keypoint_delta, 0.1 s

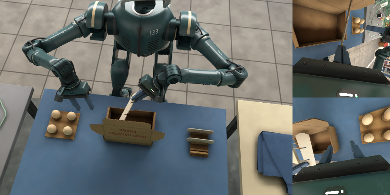R -221 1042 503, 29 90 -33, -94 33 8, 55. L -9 1039 545, -69 70 -16, -71 -61 36, 2. Base. Camera 1189, 3 88 47, 100 -4 0

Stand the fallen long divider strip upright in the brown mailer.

R482518497470511484465492487 L505495485503506517507508506 B500500500
